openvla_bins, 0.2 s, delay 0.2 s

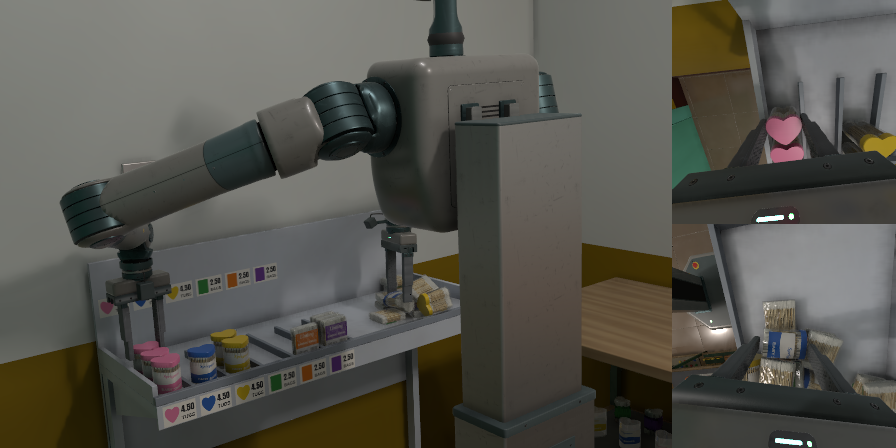R 167 184 2045, 3 99 11, -33 -10 94, 89. L -415 274 1698, 5 98 18, 78 -16 60, 60. Base. Camera 630, -5 -98 -19

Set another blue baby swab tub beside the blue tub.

128 128 128 127 128 128 167 128 128 128 128 128 128 134 128 128 128
